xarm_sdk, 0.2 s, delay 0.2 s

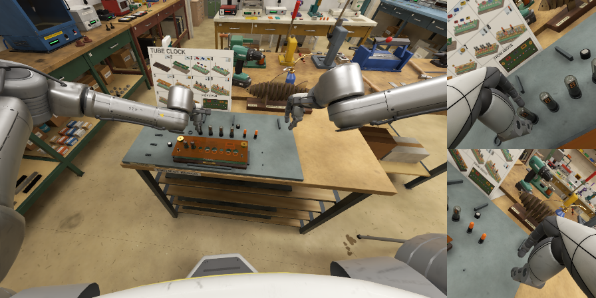R 567 -281 167, 0 0 -100, 100 -1 0, 10, tips 15 32 134, 17 70 135, 7 47 80, -11 43 71. L 687 65 65, 0 0 -100, -99 17 0, 15, tips 15 -29 134, 16 -73 135, 7 -46 79, -11 -44 71. Base. Head -4 50. Camera 133 -7 556, 64 -5 -77, -7 -100 0
right.set_servo_cartesian([566.9, -281.3, 167.3, -179.8, -0.2, 89.5])
right.set_gripper_position(86)
right.move_thumb(15.4, 31.6, 134.1)
right.move_index(16.6, 69.8, 135.1)
right.move_middle(6.5, 46.6, 80.1)
right.move_ring(-10.8, 43.2, 71.0)
left.set_servo_cartesian([687.2, 64.6, 65.4, 179.8, 0.1, -99.6])
left.set_gripper_position(121)
left.move_thumb(15.0, -28.8, 133.9)
left.move_index(16.4, -73.0, 135.2)
left.move_middle(6.7, -46.5, 79.4)
left.move_ring(-11.2, -43.7, 71.4)
base.move(0.0, 0.0, 0.0)
head.move(-4.1, 49.8)

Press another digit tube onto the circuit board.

right.set_servo_cartesian([566.8, -281.2, 167.4, -179.8, -0.2, 89.5])
right.set_gripper_position(88)
right.move_thumb(15.2, 31.3, 134.2)
right.move_index(16.3, 70.2, 135.2)
right.move_middle(6.4, 46.6, 80.4)
right.move_ring(-11.2, 43.2, 71.2)
left.set_gripper_position(62)
left.move_thumb(16.3, -33.7, 133.8)
left.move_index(16.6, -67.4, 135.3)
left.move_middle(6.6, -46.7, 79.7)
left.move_ring(-11.2, -43.7, 70.7)
base.move(0.0, -0.1, 0.0)
